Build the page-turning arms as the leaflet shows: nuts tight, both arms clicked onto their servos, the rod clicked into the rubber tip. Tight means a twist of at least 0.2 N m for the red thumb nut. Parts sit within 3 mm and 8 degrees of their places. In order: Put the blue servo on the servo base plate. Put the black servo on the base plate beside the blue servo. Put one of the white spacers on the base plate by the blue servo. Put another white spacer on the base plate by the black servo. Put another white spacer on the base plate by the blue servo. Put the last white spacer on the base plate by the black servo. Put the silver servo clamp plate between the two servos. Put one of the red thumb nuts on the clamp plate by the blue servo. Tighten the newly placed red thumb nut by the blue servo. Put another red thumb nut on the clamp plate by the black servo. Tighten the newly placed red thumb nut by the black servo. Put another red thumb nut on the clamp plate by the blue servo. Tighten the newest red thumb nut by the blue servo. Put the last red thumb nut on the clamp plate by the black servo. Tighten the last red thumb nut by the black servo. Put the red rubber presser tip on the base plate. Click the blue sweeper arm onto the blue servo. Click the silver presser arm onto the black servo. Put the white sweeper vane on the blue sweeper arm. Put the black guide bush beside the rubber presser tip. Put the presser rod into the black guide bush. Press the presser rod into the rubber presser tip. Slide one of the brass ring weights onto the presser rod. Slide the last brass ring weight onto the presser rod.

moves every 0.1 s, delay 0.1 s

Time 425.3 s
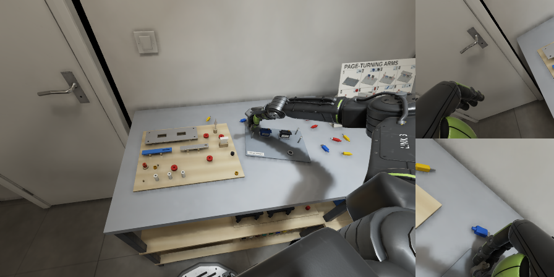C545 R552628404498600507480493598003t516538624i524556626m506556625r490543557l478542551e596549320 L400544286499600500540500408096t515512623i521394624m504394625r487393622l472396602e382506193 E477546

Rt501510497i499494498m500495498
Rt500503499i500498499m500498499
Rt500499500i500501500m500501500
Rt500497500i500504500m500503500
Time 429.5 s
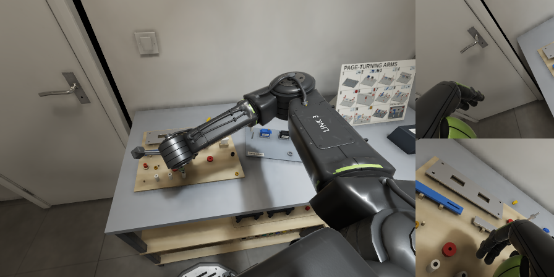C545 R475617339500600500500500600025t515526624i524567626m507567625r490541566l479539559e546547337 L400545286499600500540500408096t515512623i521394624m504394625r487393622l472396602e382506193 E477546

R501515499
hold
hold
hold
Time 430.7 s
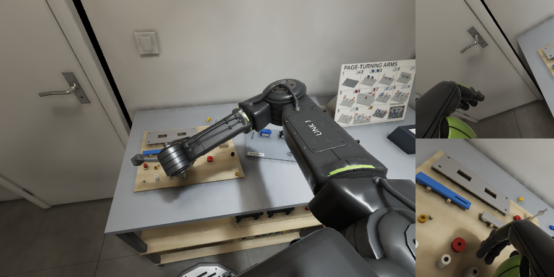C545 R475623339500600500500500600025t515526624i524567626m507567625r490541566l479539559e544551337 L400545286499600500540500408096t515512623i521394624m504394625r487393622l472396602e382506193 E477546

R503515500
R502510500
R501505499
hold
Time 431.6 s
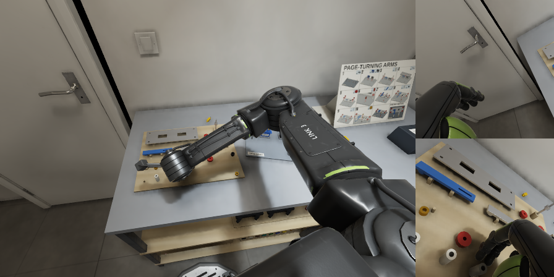C545 R475629339500600500501500600018t516530624i524562625m507564625r490541566l479539559e543555337 L400545286499600500540500408096t515512623i521394624m504394625r487393622l472396602e382506193 E477546

Rt499504500i500496500m500496500
Ri500495500m500496500
Rt500504500i500495500m500496500
Rt500502500i500497500m500496500
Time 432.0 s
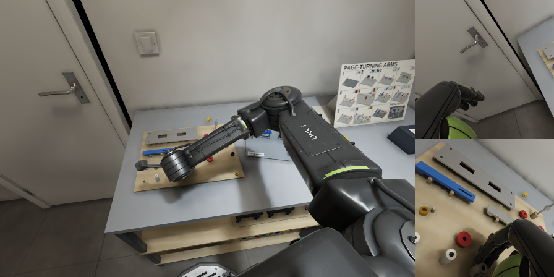C545 R475629339500600500501500600009t515534624i524557625m507559625r490541566l479539559e543555337 L400545286499600500540500408096t515512623i521394624m504394625r487393622l472396602e382506193 E477546

Rt501500500i500501500m500495500
Rt501502499i500498499m499500500
Rt501507498i499496499m500499499r500500499l500500499
Rm500500499r500500497l500500498
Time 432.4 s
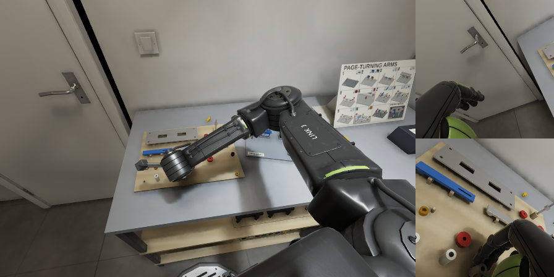C545 R475629339500600500501500600007t515534625i524556626m506557625r490541566l479539559e543555337 L400545286499600500540500408096t515512623i521394624m504394625r487393622l472396602e382506193 E477546

Rt500506499l500500497
Rr500500497
Rt501504499m500498499r500500497l500501498
Rr500501498
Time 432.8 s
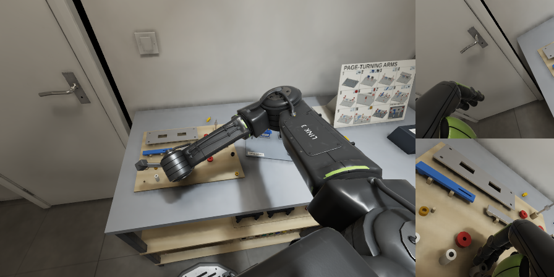C545 R475629339500600500501500600006t514535624i524555626m507557625r490541563l479539557e543555337 L400545286499600500540500408096t515512623i521394624m504394625r487393622l472396602e382506193 E477546

hold
hold
R501497499e500495501
R502492500t501505499r500500499l500500499
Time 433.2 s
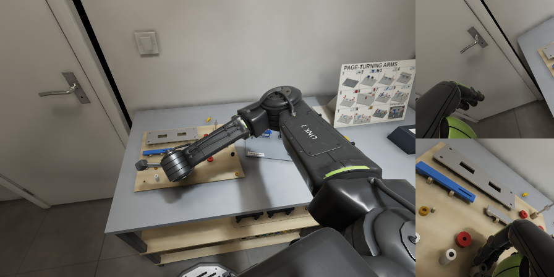C545 R475629339500600500501500600006t514535624i524555626m507557625r490541561l479540555e543555337 L400545286499600500540500408096t515512623i521394624m504394625r487393622l472396602e382506193 E477546

R505481501
R511472504500502500500
R525478511500506500500t501506498r500500499
R539490517500509500500e535491499
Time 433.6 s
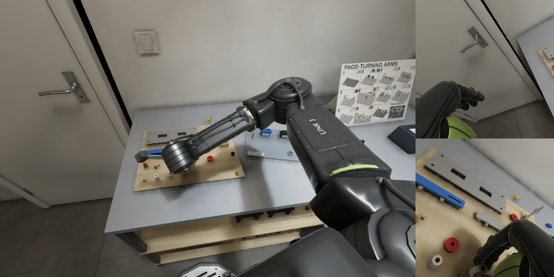C545 R479620340500600500503500600006t514535625i524555626m507557625r490541560l478540555e546550337 L400544286499600500540500408096t515512623i521394624m504394625r487393622l472396602e382506193 E477546

R545496519500510500500i499496498e539493496
R546497519500511500500e539495494
R545497519500511500500l501500499e539496492
R544497519500511500500e536496490
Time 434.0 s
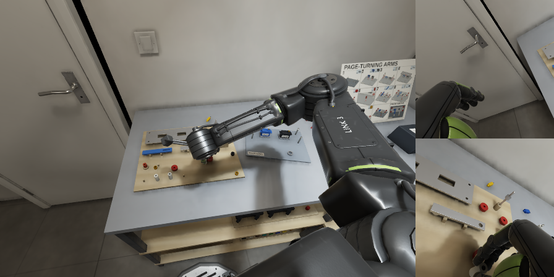C545 R497619349499600500519500598005t514535624i524555625m507557625r490541560l478540554e562547335 L400544286499600500539500408096t515512623i521394624m504394625r487393622l472396602e382506193 E477546

R544497520500511500500
R546497520500511499500
R548496521500511499500
R549496521500510500500
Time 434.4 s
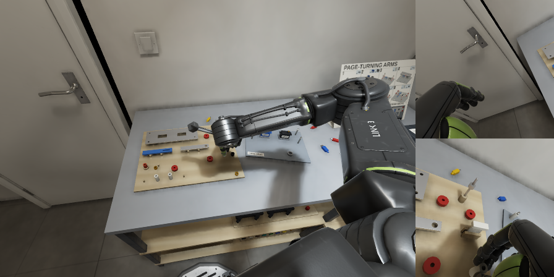C545 R517618358500600500535500594005t514535624i524555625m507557625r490541560l479540554e579546330 L400545286499600500539500408096t515512623i521394624m504394625r487393622l472396602e382506193 E477546

R549496521500510500500e533497480
R548496521500511500500e529497481
R547496520501511500500e526499481
R547496520501511499500e523499482
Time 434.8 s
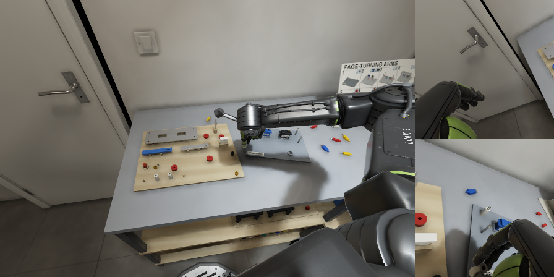C545 R538616367499600500550501587005t514535624i524555625m507557625r490541560l479540554e593546322 L400544286499600500540500408096t515512623i521394624m504394625r487393622l472396602e382506193 E477546

R548497521500511499500e520501483
R549496521500511500500e517501484
R548495521501511500500e513500487
R547496520501511500500
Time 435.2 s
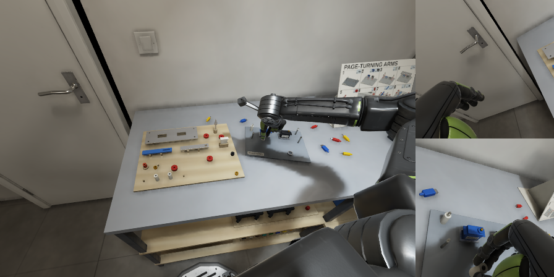C545 R559615377499600500563501577005t514535624i524555625m507557625r490541560l479540554e602545314 L400544286499600500540500408096t515512623i521394624m504394625r487393622l472396602e382506193 E477546

R546496520500510500500
R545496519500510499500
R542496518501511499500
R542496518501511500500
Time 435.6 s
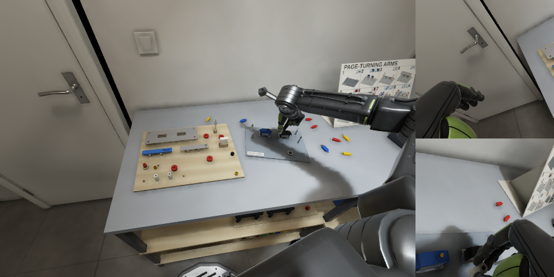C545 R579614386499600500575501566005t514535624i524555625m507557625r490541560l479540554e606546310 L400544286499600500540500408096t515512623i521394624m504394625r487393622l472396602e382506193 E477546

R543496519500511500500
R543497519500511500500e495498504
R537501516501509499500e493497507
R529506512501507499500
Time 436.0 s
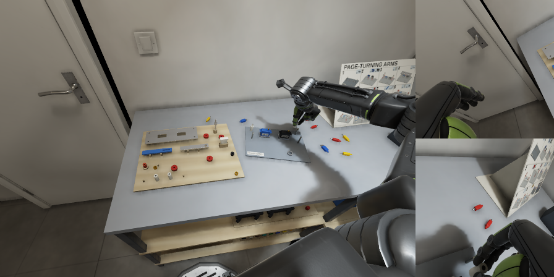C545 R598613395499600500585501553005t514535624i524555625m507557625r490541560l479540554e605546311 L400544286499600500540500408096t515512623i521394624m504394625r487393622l472396602e381506193 E477546

R516509506
R505508501
R499504499
hold
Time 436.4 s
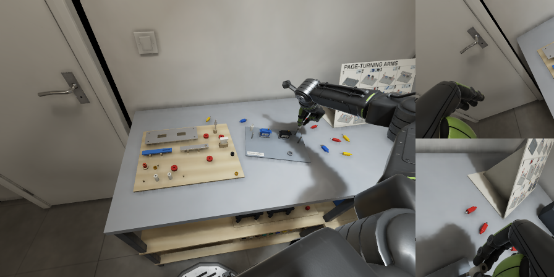C545 R604617397499600500587501549005t514535624i524555625m507557625r490541560l479540554e603547313 L400544286499600500540500408096t515512623i521394624m504394625r487393622l472396602e381506193 E477546

hold
hold
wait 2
R499498498t502506499i499496499m499497499r500501499
hold
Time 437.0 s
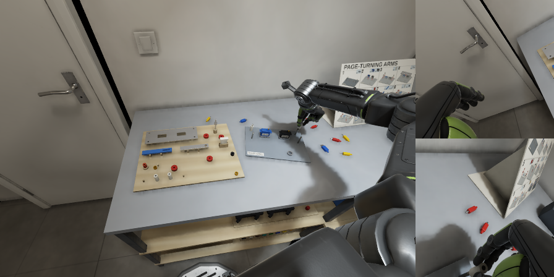C545 R604618397499600500587500549005t514535624i524555625m507557625r490541560l479540554e603547314 L400544286499600500540500408096t515512623i521394624m504394625r487393622l472396602e381506193 E477546

hold
R499498499
hold
hold
R500499499501500500500
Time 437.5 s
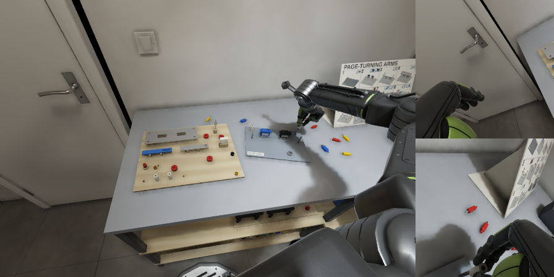C545 R603617397499600500587500549005t515535625i524555626m506556625r490542559l479540554e603547313 L400544286499600500540500408096t515512623i521394624m504394625r487393622l472396602e382506193 E477546

hold
R500500499502500500500
R499500500
R499499500501500500500
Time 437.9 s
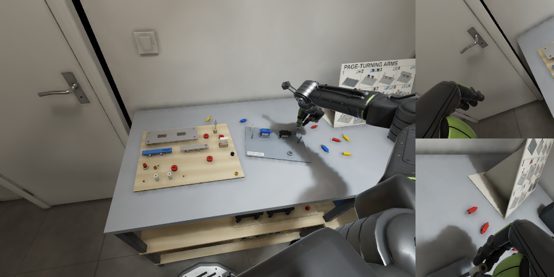C545 R603618397499600503587499549005t515535625i524555626m506556625r490542559l479540554e603547313 L400544286499600500540500408096t515512623i521394624m504394625r487393622l472396602e382506193 E477546

hold
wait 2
R500499498
R500500498
R500501498
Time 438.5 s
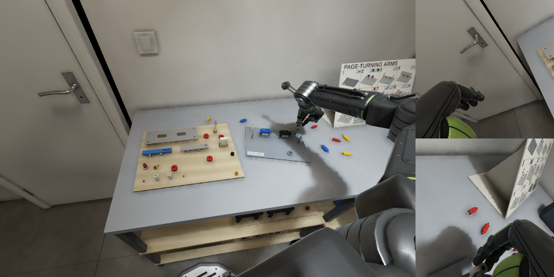C545 R603618397499600503587499549005t515535625i524555626m506556625r490542559l479540554e603547313 L400544286499600500540500408096t515512623i521394624m504394625r487393622l472396602e382506193 E477546

hold
R500500499
R500500499
R499501499
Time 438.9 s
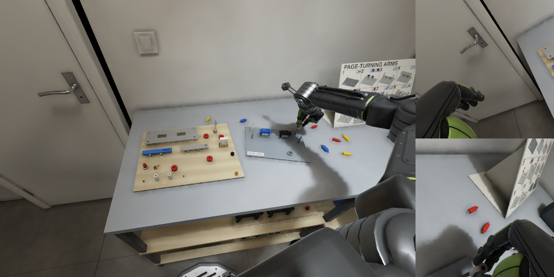C545 R603619397499600503587499549005t515535625i524555626m506556625r490542559l479540554e603547313 L400544286499600500540500408096t515512623i521394624m504394625r487393622l472396602e382506193 E477546

R499502499
hold
hold
hold
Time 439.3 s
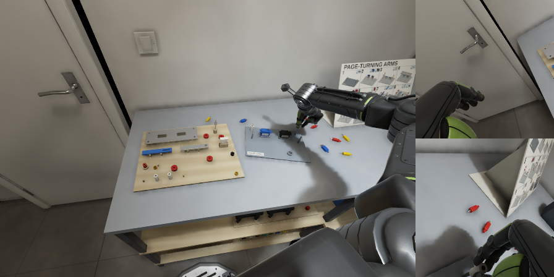C545 R603620397499600503587499549005t515535625i524555626m506556625r490542559l479540554e603548313 L400544286499600500540500408096t515512623i521394624m504394625r487393622l472396602e382506193 E477546

R500507499t501510497i499494498m500497499
R500515499t501514495i498492497m500495497r499500499l500501499
R500518499r499501498
R500516499t502514495i498491497m500494497l500501498
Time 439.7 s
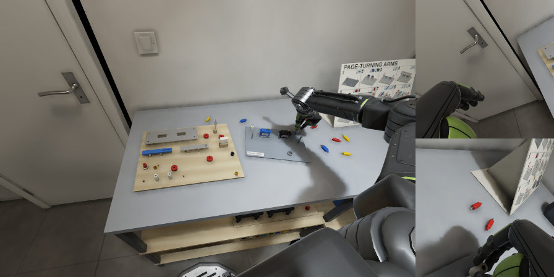C545 R603624397499600503587499549004t514537624i524555626m506556625r490542558l479541553e602549314 L400544286499600500540500408096t515512623i521394624m504394625r487393622l472396602e382506193 E477546

R500510499r500501498
R500504499
hold
Rt502510497i498494498m500495498
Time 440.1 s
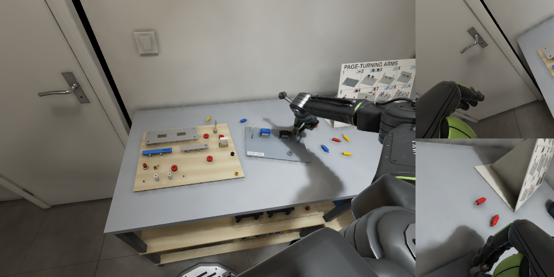C545 R603629397499600503587499549003t514537624i524554626m506556624r490543557l478541551e601551315 L400544286499600500540500408096t515512623i521394624m504394625r487393622l472396602e382506193 E477546

Rt501504499i499498499m500498499
Rt500499500i500501500m500501500
Rt500497500i500503500m500503500
Rt500495500i500505500m500505500
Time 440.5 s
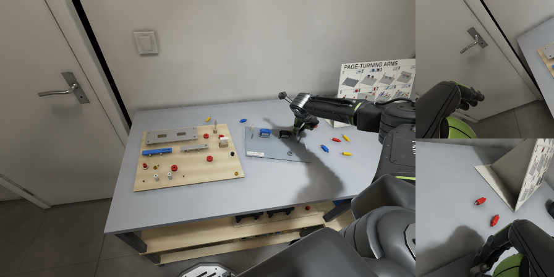C545 R603629397499600503587499549006t514535624i524556626m506557625r490543556l478541551e601551315 L400544286499600500540500408096t515512623i521394624m504394625r487393622l472396602e382506193 E477546

Rt501490500i500513500m500511500r500498503l500500503
Rt501493500i500511499m500508500r500497504l500499503
R499499499t501496500i500506500r500498506l501497504
Rm500501501r500500504l501498504
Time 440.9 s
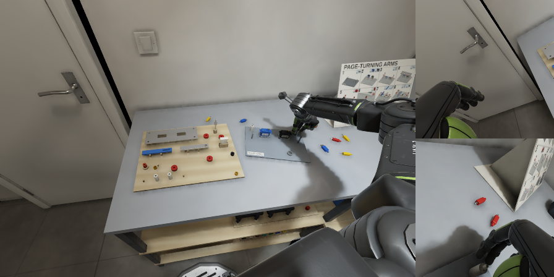C545 R604629397499600503587499549025t514527624i524567625m506567625r490540560l478541554e601551315 L400544286499600500540500408096t515512623i521394624m504394625r487393622l472396602e382506193 E477546

Rr500500503l500500503
Rr500500502l500500503
Rr500500502
Rr500500502
Rr500500502l500500501
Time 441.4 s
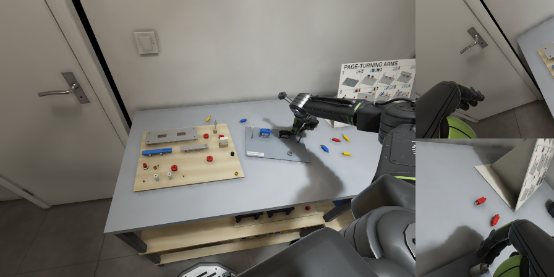C545 R603629397499600503587499549026t515526624i524567626m506567626r490540564l479539559e601551315 L400544286499600500540500408096t515512623i521394624m504394625r487393622l472396602e382506193 E477546

hold
R500495499
R500481498
R498467498
R489466495500499500500
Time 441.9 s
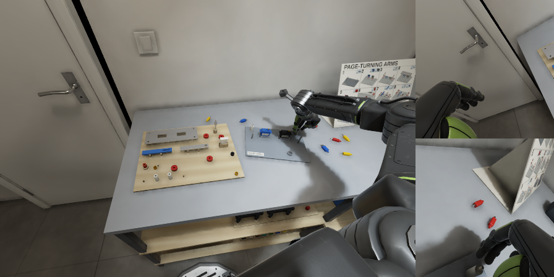C545 R603624397499600503587499549026t515526624i524567626m506567626r490540566l478539559e602550314 L400544286499600500540500408096t515512623i521394624m504394625r487393622l472396602e381506193 E477546

R479474490500497500500
R467485485500494500500
R458493481500492500500e502496496
R454497481500492500500e499495500
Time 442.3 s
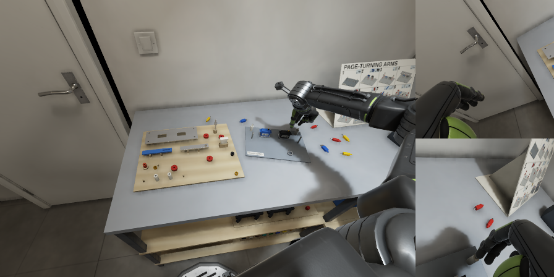C545 R592615392499600503584499555025t515526624i524567626m506567626r490540566l478539559e605547311 L400544286499600500540500408096t515512623i521394624m504394625r487393622l472396602e381506193 E477546

R454499480499492500500
R454499480499492500500
R453499480499492501500
R453500479499492501500
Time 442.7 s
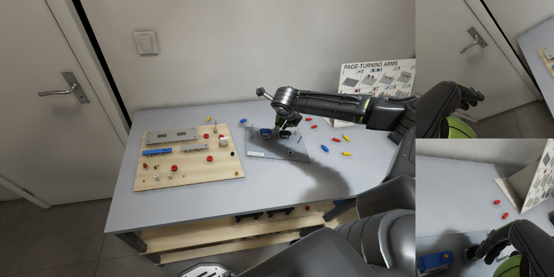C545 R572614384499600503576499565025t515526624i524567626m506567626r490540566l478539559e604546312 L400544286499600500540500408096t515512623i521394624m504394625r487393622l472396602e382506193 E477546

R452499479500492500500e486497513
R451498479500492500500e484495515
R451499479499492500500e479497518
R451500479499492500500e478498518
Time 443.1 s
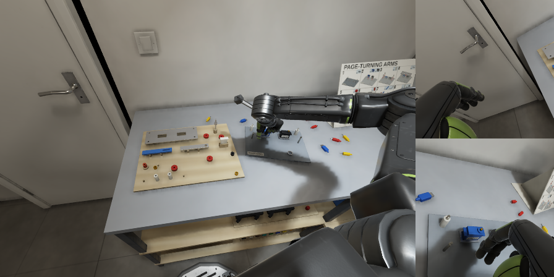C545 R551615375499600502568499573025t515526624i524567626m506567626r490540566l478539559e599545317 L400544286499600500540500408096t515512623i521394624m504394625r487393622l472396602e382506193 E477546

R451499479500491500500e476499518
R452499479500492500500e471499519
R452499479499492500500e468498519
R451499478499492500500
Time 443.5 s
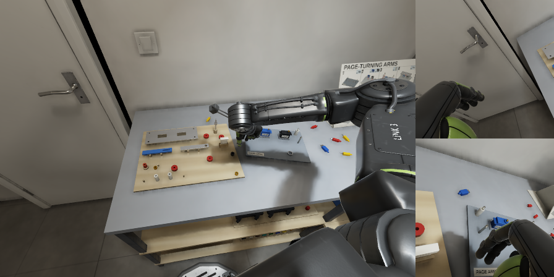C545 R530615366499600502558499581025t515526624i524567626m506567626r490540566l478539559e588544325 L400544286499600500540500408096t515512623i521394624m504394625r487393622l472396602e382506193 E477546

R451498478500492500500
R451499478500492501500
R451499478499492501500e459500513
R452499479499492500500e457498511 Le500499500
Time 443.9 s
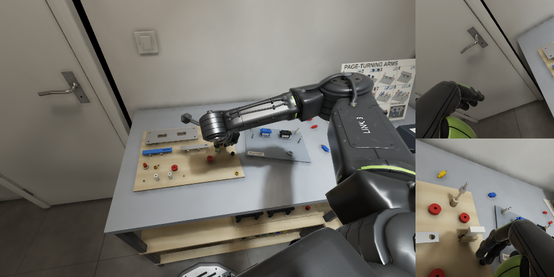C545 R508614356499600501548499588025t515526624i524567626m506567626r490540566l478539559e572545333 L400544286499600500540500408096t515512623i521394624m504394625r487393622l472396602e382506193 E477546

R454499480500491500500e456501508
R455498480500491500500e458501506 Le499497500
R456500480499492500500e457503503
R454498481500492501500
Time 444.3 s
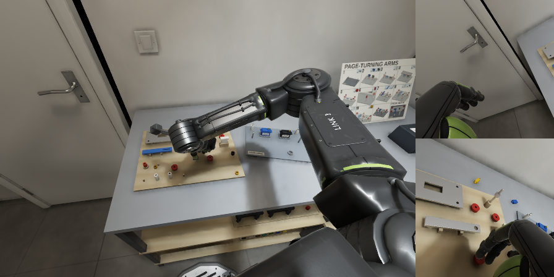C545 R488614348500600501536499593025t515526624i524567626m506567626r490540566l478539559e553545337 L400544286499600500540500408096t515512623i521394624m504394625r487393622l472396602e382507193 E477546

R455501480500492500500
R455500479500492500500
R459503481500492500500e460505494
R474513488500495501500e473508494
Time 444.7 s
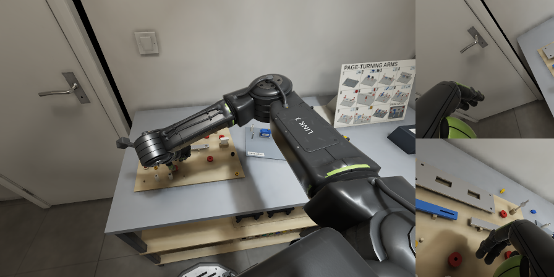C545 R465616338500600500523500597025t515526624i524567626m506567626r490540566l478539559e530548335 L400545286499600500540500408096t515512623i521394624m504394625r487393622l472396602e382506193 E477546

R490521495e488511497
R499516498
hold
hold
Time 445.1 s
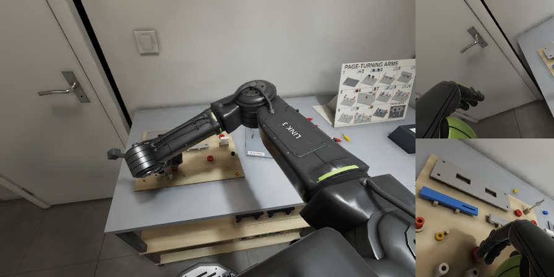C545 R462621337500600500522500598025t515526624i524567626m506567626r490540566l478539559e526550334 L400544286499600500540500408096t515512623i521394624m504394625r487393622l472396602e383506193 E477546

hold
hold
R501499500
R502499501
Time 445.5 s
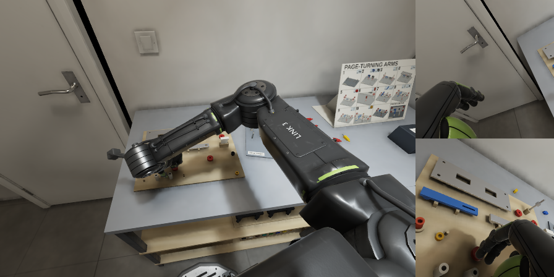C545 R462621337499600500522500598025t515526624i524567626m506567626r490540566l478539559e526550334 L400544286499600500539500408096t515512623i521394624m504394625r487393622l472396602e383506193 E477546

R503500501
hold
hold
hold
R502507499500499499500
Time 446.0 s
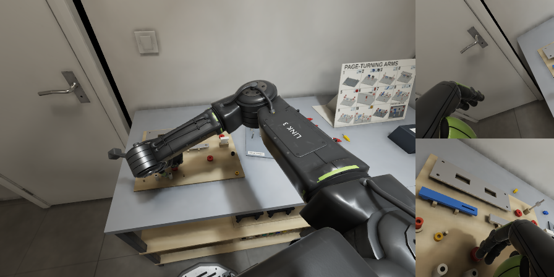C545 R463621337499600500522500598025t515526624i524567626m506567626r490540566l478539559e527550334 L400544286499600500540500408096t515512623i521394624m504394625r487393622l472396602e383506193 E477546

R502515498
R502515498
R502510499
R501505499
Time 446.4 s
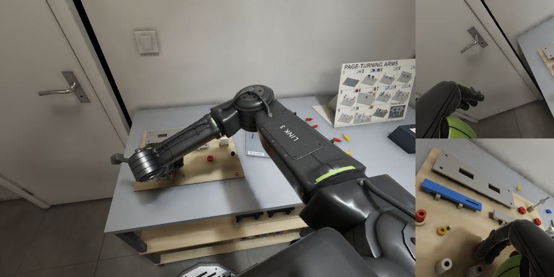C545 R463626337500600500521500598025t515526624i524567626m506567626r490540566l478539559e526554334 L400544286499600500540500408096t515512623i521394624m504394625r487393622l472396602e383506193 E477546

hold
hold
Rt500505500i500493500m500494500
hold
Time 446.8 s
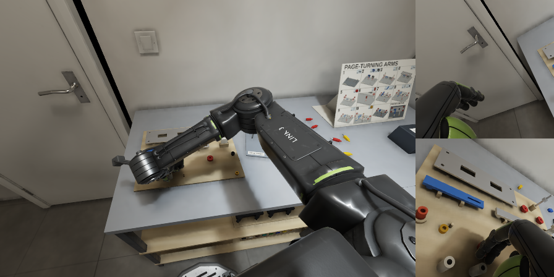C545 R463628337500600500521500598025t515527624i524567626m506567626r490540566l478539559e526555334 L400544286499600500540500408096t515512623i521394624m504394625r487393622l472396602e383506193 E477546

Rt500505500i500493499m500494499
Rt500504500i500493499m500494499
Rt500504500i500494500m500495500
Rt500504500m500496500
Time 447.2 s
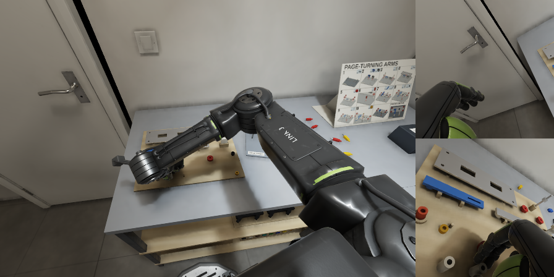C545 R463628337500600500521500598010t515533624i524557625m506559625r490540566l478539559e526555334 L400544286499600500540500408096t515512623i521394624m504394625r487393622l472396602e383506193 E477546

Rt500505500i499495500m500495500
Rt501500500i499499500m500495500
Rt501503499i499497499m500499499
Rt501507497i499496498m500499498r500500497l501500498
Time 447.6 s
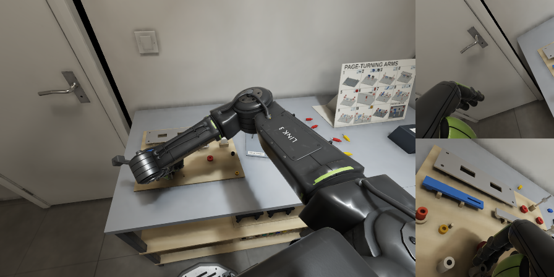C545 R463628337500600500521500598007t515534625i524555626m506555626r490540566l478539559e526554334 L400544286499600500540500408096t515512623i521394624m504394625r487393622l472396602e383506193 E477546

Rt500507498
Rr500500497l501500497
Rt500505499r500500497
Rt501505499l500501498
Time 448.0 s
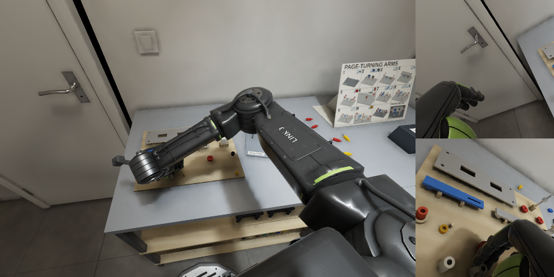C545 R463628337500600500521500598005t514535624i524555626m506557625r490540563l479539557e526555334 L400544286499600500540500408096t515512623i521394624m504394625r487393622l472396602e383506193 E477546

hold
Rr500501498l500501498
R502497500
R502492500
R501480500t501506498m500497499r500501499
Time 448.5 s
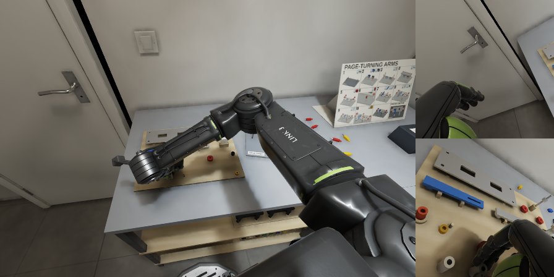C545 R463628337500600500521500598006t514535624i524555626m506557625r490541560l479540554e526554334 L400544286499600500540500408096t515512623i521394624m504394625r487393622l472396602e383506193 E477546

R502469500
R505467502e508479503
R510471505499501500500e512480503
R518479510500504500500e516486503
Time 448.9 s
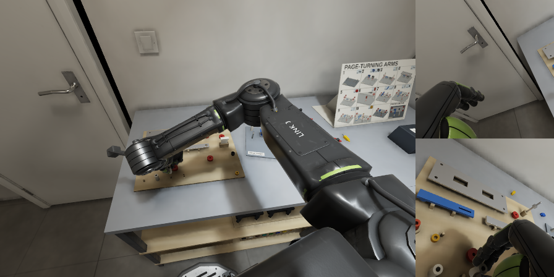C545 R464616338500600500521500598005t514535624i524555626m507556625r490542559l479540554e530546335 L400544286499600500540500408096t515512623i521394624m504394625r487393622l472396602e382506193 E477546

R526486515500508500500
R532493518500510500500
R534495521500511500500
R535500521500511500500
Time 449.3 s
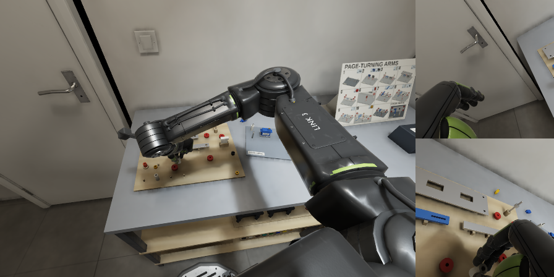C545 R474610343500600500531500595005t514535624i524554626m507556625r490542559l479540554e538544336 L400544286499600500539500408096t515512623i521394624m504394625r487393622l472396602e383506193 E477546

R536500521500511500500e529497501
R538499522500511500500e528495499
R540499524500511500500
R543500525500511499500
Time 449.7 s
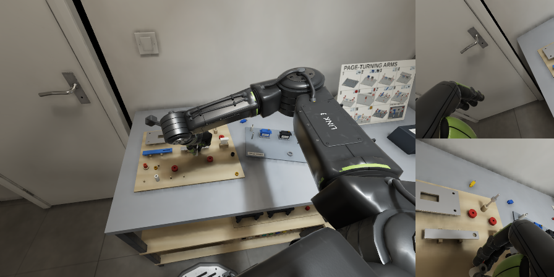C545 R491610354500600500548500588005t514535624i524554626m507556625r490542559l479540554e555543336 L400544286499600500540500408096t515512623i521394624m504394625r487393622l472396602e382506192 E477546

R545497527501510500500
R547499528500510500500e535499493
R547500528500511500500e532498492
R545499527501511500500e526498492
